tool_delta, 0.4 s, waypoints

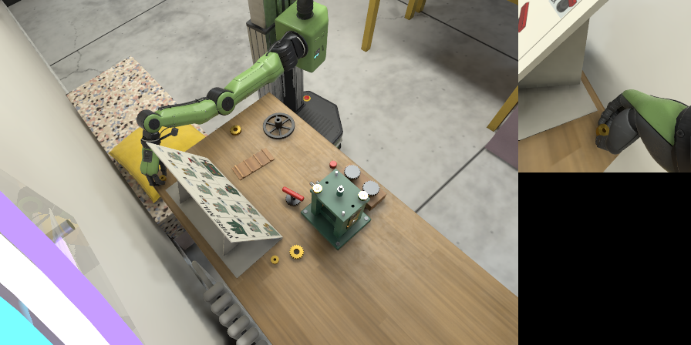R -478 1056 611, 0 100 0, -26 0 -97, 18, tips 15 32 124, 24 64 125, 7 65 125, -10 41 58. Base. Camera 1071, -10 86 50, 99 11 0

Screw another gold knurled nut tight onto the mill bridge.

R486496440495494539485t501509497i499495498m499495498r500501498 B500500500
